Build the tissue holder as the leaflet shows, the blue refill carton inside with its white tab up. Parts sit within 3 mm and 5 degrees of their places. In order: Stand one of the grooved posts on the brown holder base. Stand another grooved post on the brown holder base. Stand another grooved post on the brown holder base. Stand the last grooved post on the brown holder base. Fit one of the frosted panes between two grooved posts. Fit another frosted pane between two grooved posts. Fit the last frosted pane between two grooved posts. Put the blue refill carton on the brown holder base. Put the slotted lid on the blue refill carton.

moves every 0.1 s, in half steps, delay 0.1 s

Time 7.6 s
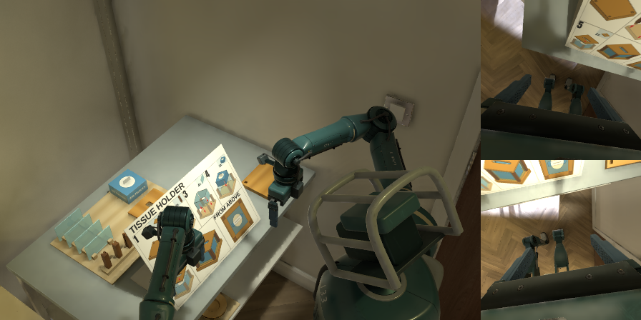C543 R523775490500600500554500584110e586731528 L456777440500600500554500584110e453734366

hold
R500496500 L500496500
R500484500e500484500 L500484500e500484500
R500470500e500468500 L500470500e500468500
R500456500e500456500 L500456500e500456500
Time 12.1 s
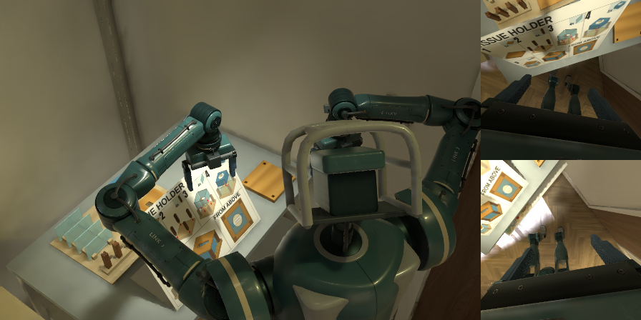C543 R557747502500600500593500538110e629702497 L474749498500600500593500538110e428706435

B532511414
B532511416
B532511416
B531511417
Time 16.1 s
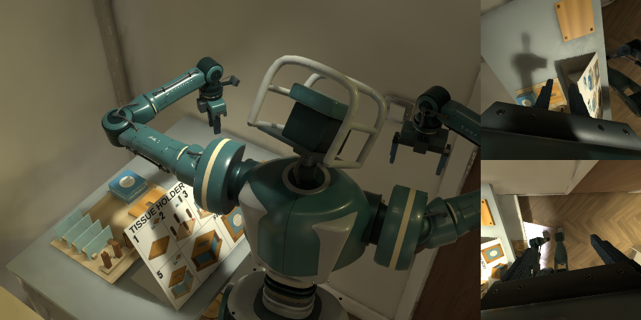C543 R609747501500600500592500461110e656702445 L468763564501600501537500407030e413719518

L403530460499538502500
L405530452500538500500e460510403
Re500502500 L409530445500536500500e467512399
L415530439499536502500e475512397
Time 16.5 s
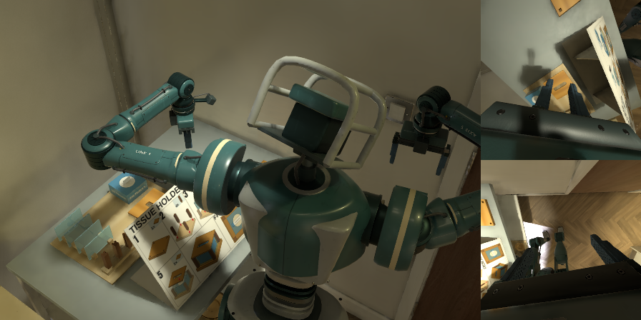C543 R609747501500600500592500460110e656702445 L448770555501600500511500401030e404721498

L419528435500536500500e483506395
L421528429500534500500e490506389
L422528425499534502500e497502389
L425528424499532502500e506502394
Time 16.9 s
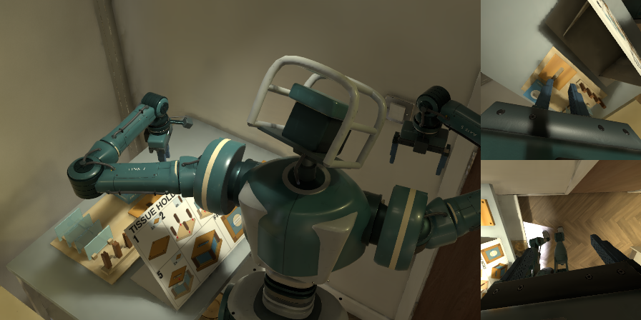C543 R609747501500600500592500461110e656702445 L431776540501600500485500401030e400723475

L425528424500532500500e515502399
L424528426500530500500e520502397
L425528424499528502500e525500404
L424528426499526502500e529496415
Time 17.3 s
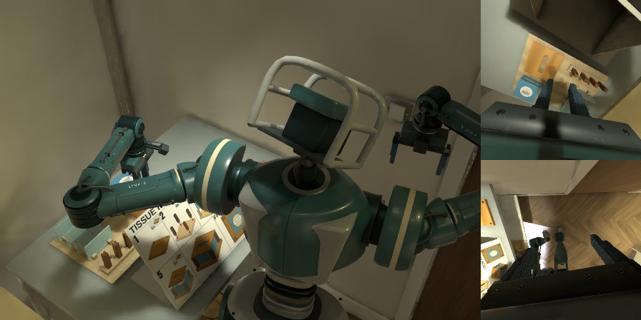C543 R609746501500600500592500461110e656702445 L415782524500600500463500407030e403724453

L426534427500524500500e531500428
L438546438500520500500e526506444
L453558453500518500500e517494466
L472560473499514502500e504480493
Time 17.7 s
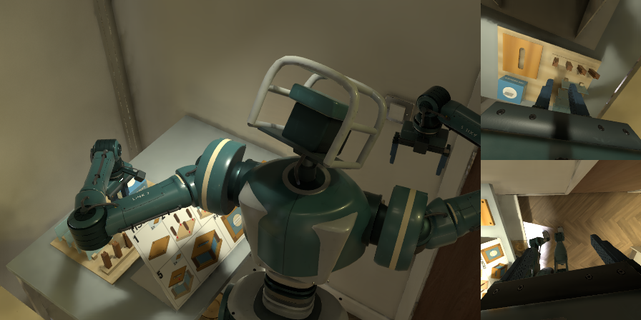C543 R609747501500600500592500461110e656702445 L401791510501600500449500414030e409724437

L486554488499508502500e494478511
L497540496500504500500e493482512
L498526499e494484511
L500512500
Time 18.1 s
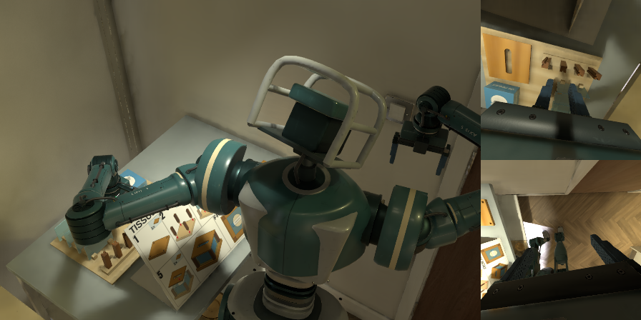C543 R609747501500600500592500461110e656702445 L399801507500600500444500417030e409720437

hold
hold
hold
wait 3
L508506507e494488515
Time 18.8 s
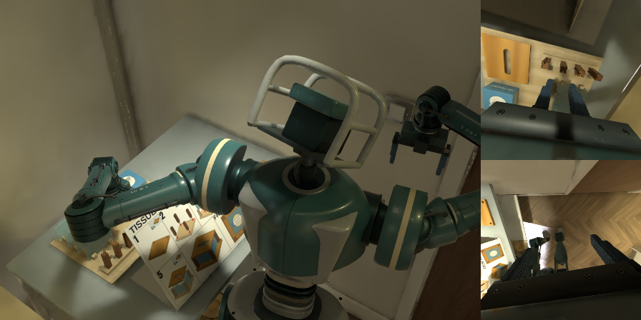C543 R609747501500600500592500461110e656702445 L399802507500600500444500417030e408719438

L520514513e488476530
L533522523e483466543
L538526526502502501500e483474548
L533530523e486498538
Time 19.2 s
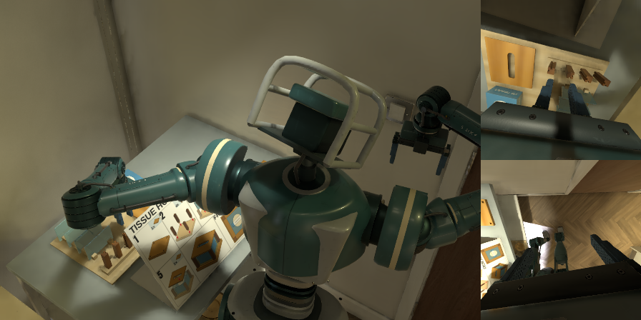C543 R609747501500600500592500461110e656702445 L403806511500600500444500417030e406715444

L524530518
L513526509
L505518503
hold
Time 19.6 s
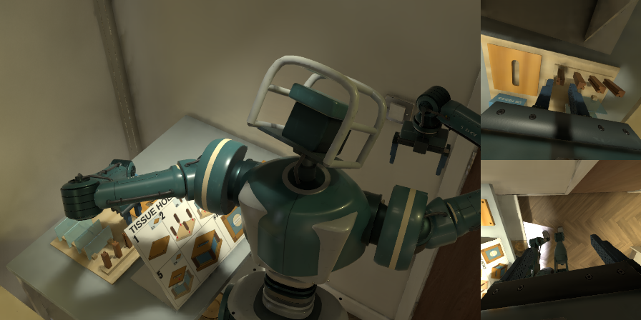C543 R609747501500600500592500461110e656702445 L408811514500600500443500418030e403715451

L500502500
hold
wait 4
L500516500
L500532500
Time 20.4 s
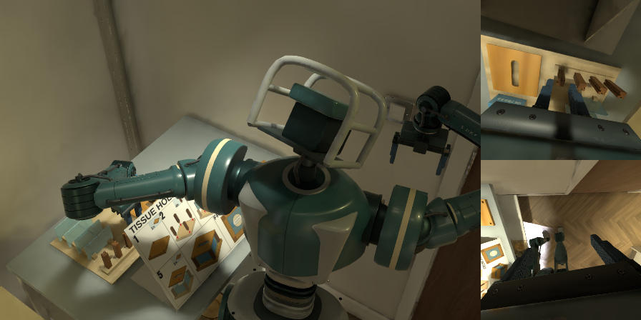C543 R609747501500600500592500461110e656702445 L408812514500600501443500418030e403716451

L499542502
L500542500500498500500e495522518
L500534500
L500522500
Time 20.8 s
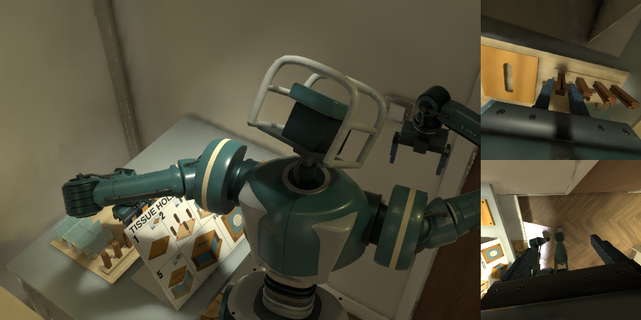C543 R609746501500600500592500461110e656702445 L408821514500600500444500417030e402719455

L500512500
L500504500
hold
L500498500500500500470
hold
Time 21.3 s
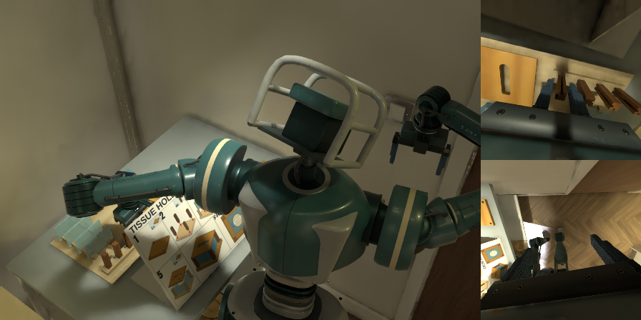C543 R609747501500600500592500461110e656702445 L408823514500600500444500417030e402720456

hold
hold
hold
hold
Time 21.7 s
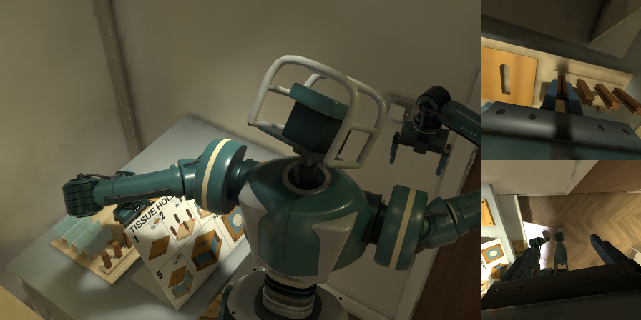C543 R609747501500600500592500461110e656702445 L408823514500600500444500417015e402720456

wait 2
L500486500
L501470503
L502460508
L507462520
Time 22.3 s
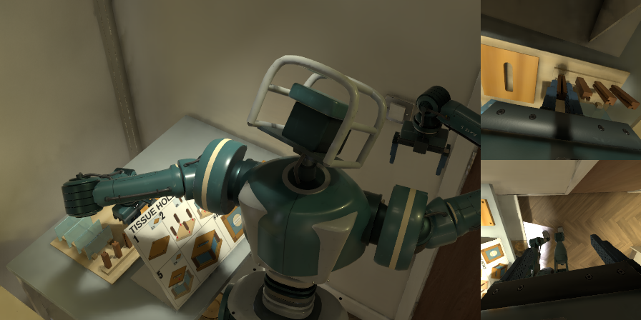C543 R609747501500600500592500461110e656702445 L408819514500600501444500417015e402719455

L515476543e494506527
L524490568e489520553
L531496588500502500500e488522580
L533498598e491516595
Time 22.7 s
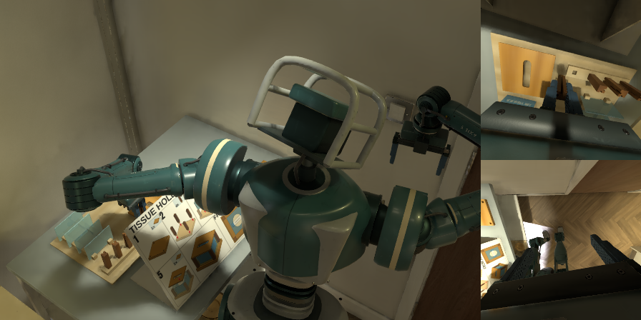C543 R609747501500600500592500461110e656702445 L411814525500600500444500417015e401719460

L533498601e499518598
L534498599e504516596
L537498598500502500500e510510597
L544498598e518506599
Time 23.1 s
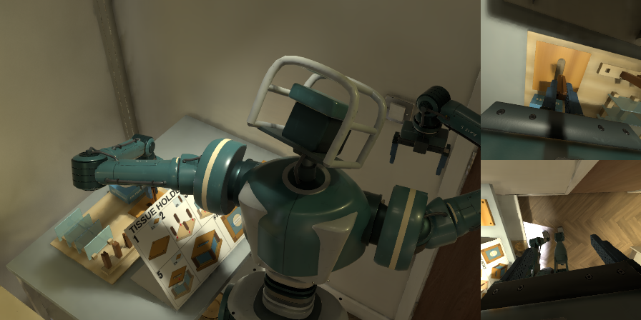C543 R609747501500600500592500461110e656702445 L418814546500600500443500418015e400723480

L554496592
L562496582
L574498573502502501500
L585498561
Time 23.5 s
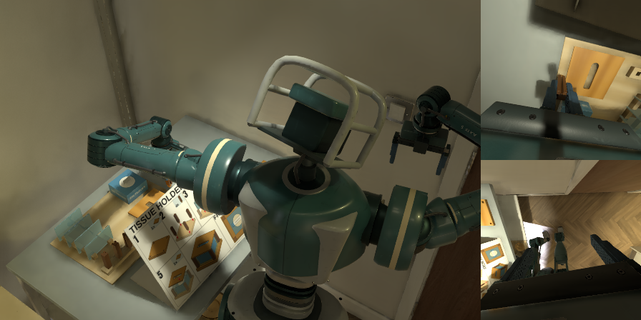C543 R609747501500600500592500461110e656702445 L430813565499600500443500418015e405723501

L595496548
L598496534501502498500
L603498520
L605498508e542496557
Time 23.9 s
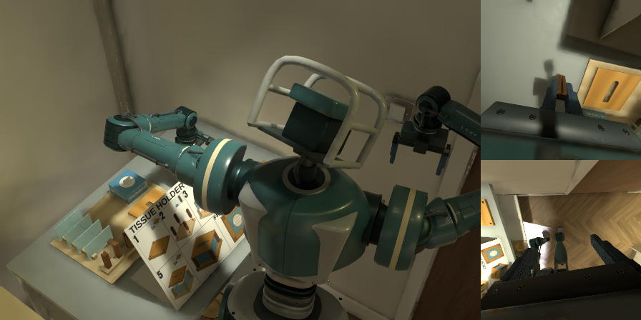C543 R609747501500600500592500461110e656702445 L450813575500600500441500419015e413724517

L606496502
L605496496500502500500
L604498494
L600498493
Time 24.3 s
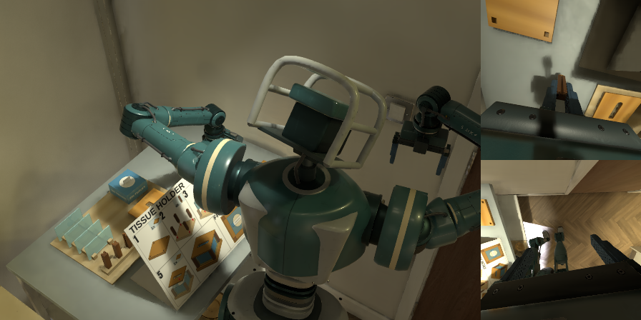C543 R609747501500600500592500461110e656702445 L473812575499600501441500420015e422723528

L590498495
L578500495e547500535
L557510495e540502527
L538520498e531506519
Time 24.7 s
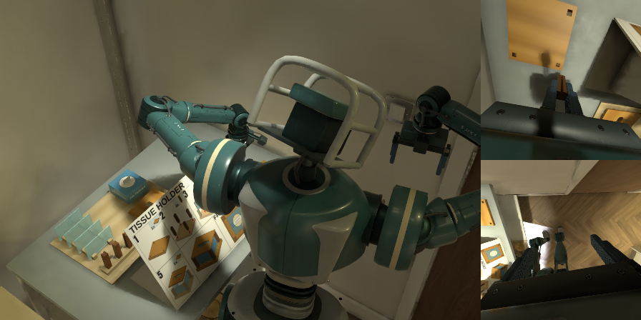C543 R609747501500600500592500461110e656702445 L491812574499600501441500420015e433724537

L520524497e522506514
L507520499e509510505
L502508501e502506501
Le504496502
